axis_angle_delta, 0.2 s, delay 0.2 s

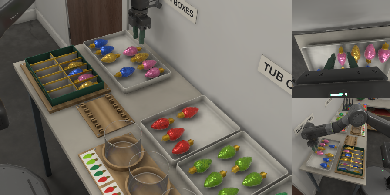R 801 97 839, 0 0 -100, 0 -100 0, 38. Base. Camera 54 -1092 1722, 42 63 -66, 85 -53 4

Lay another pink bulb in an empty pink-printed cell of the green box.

position: 0.0 0.0 -0.8; rotation: 0.10 -0.99 -0.02 0.4
